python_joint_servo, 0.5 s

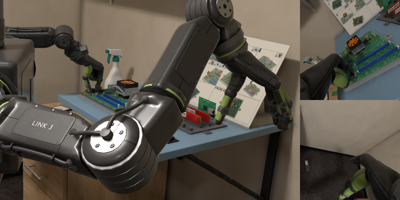R joints 91 43 -50 94 -115 104 -141, 537 -241 994, 0 0 -100, 100 0 0, 96, tips 15 -12 123, 21 106 124, 4 106 125, -13 107 122, -28 104 102. L joints 89 128 -84 125 72 -59 34, 257 562 821, 5 3 -100, -85 -52 -5, 3, tips 15 -33 124, 16 -57 126, 7 -44 66, -10 -42 59, -22 -41 53. Torso joints 227. Base. Camera 232 -997 1253, 14 95 -28, 99 -13 7
right.servo_j([1.580, 0.748, -0.878, 1.645, -2.016, 1.808, -2.459])
right.gripper.move(0.096)
right.move_thumb(0.015, -0.012, 0.123)
right.move_index(0.021, 0.106, 0.124)
right.move_middle(0.004, 0.106, 0.125)
right.move_ring(-0.013, 0.107, 0.122)
right.move_little(-0.028, 0.104, 0.102)
left.servo_j([1.545, 2.234, -1.467, 2.186, 1.261, -1.025, 0.595])
left.gripper.move(0.003)
left.move_thumb(0.015, -0.033, 0.124)
left.move_index(0.016, -0.057, 0.126)
left.move_middle(0.007, -0.044, 0.066)
left.move_ring(-0.010, -0.042, 0.059)
left.move_little(-0.022, -0.041, 0.053)
torso.move(0.227)
base.move(0.000, 0.000, 0.000)

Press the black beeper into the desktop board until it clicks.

left.gripper.move(0.012)
left.move_thumb(0.015, -0.028, 0.124)
left.move_index(0.015, -0.065, 0.126)
left.move_middle(0.007, -0.044, 0.071)
left.move_ring(-0.010, -0.041, 0.063)
left.move_little(-0.021, -0.040, 0.057)
